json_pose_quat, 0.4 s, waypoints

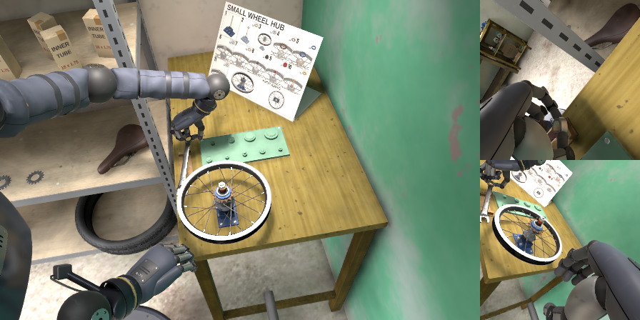R 343 33 193, 18 18 -97, 69 68 26, 40, tips 15 20 124, 21 75 125, 4 74 126, -12 75 122, -27 77 109. L 397 515 48, -7 -20 -98, 98 -21 -2, 9, tips 19 -30 106, 19 -64 109, 6 -45 62, -10 -43 56, -22 -42 51. Base. Camera 475 -289 897, 6 63 -77, 98 -17 -6
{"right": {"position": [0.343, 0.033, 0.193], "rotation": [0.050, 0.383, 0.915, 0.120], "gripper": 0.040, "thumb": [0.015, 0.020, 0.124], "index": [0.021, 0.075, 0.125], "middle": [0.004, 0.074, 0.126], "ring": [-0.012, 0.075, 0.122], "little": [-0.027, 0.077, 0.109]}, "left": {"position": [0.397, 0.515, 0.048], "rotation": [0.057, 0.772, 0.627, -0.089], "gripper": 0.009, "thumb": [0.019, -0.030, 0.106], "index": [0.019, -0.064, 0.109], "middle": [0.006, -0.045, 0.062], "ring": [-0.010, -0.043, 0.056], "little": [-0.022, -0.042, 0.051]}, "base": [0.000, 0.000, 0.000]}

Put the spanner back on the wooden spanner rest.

{"right": {"thumb": [0.015, 0.019, 0.124], "middle": [0.004, 0.074, 0.125], "ring": [-0.012, 0.074, 0.121]}, "left": {"position": [0.392, 0.525, 0.031], "rotation": [0.062, 0.750, 0.653, -0.083], "gripper": 0.000, "thumb": [0.021, -0.039, 0.101], "index": [0.020, -0.053, 0.103], "middle": [0.006, -0.044, 0.063]}}
